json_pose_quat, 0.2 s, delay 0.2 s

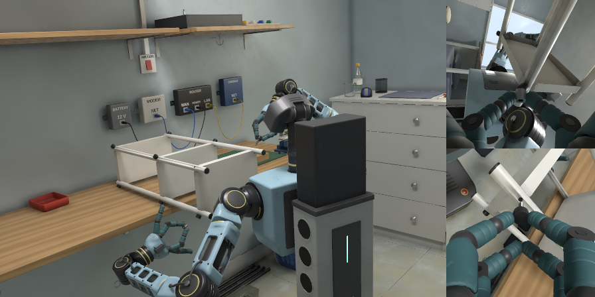R 326 -32 1014, -11 66 -74, 49 69 54, 12, tips 19 -14 131, 19 15 131, -19 8 128, -19 -4 128. L 253 342 774, 16 -93 34, 24 37 90, 112, tips 19 90 116, 19 -92 115, -19 -12 131, -19 13 130. Base. Camera -996 767 1346, 88 -42 -23, -45 -89 -8
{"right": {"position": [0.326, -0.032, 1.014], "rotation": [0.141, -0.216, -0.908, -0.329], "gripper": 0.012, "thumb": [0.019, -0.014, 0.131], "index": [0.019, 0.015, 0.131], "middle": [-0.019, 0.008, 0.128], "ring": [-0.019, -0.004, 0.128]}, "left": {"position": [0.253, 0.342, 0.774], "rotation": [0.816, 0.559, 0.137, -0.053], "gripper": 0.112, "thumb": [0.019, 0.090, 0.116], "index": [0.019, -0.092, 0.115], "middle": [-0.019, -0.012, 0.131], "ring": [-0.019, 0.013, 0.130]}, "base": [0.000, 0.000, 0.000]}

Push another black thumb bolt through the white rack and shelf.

{"right": {"position": [0.325, -0.029, 1.010], "rotation": [0.141, -0.216, -0.908, -0.330], "gripper": 0.000, "thumb": [0.019, -0.003, 0.127], "index": [0.019, -0.002, 0.124], "middle": [-0.019, 0.000, 0.125], "ring": [-0.019, 0.003, 0.125]}, "left": {"position": [0.307, 0.254, 0.730], "rotation": [0.911, 0.379, 0.148, -0.064], "thumb": [0.019, 0.092, 0.114], "middle": [-0.019, -0.003, 0.127], "ring": [-0.019, 0.005, 0.127]}}
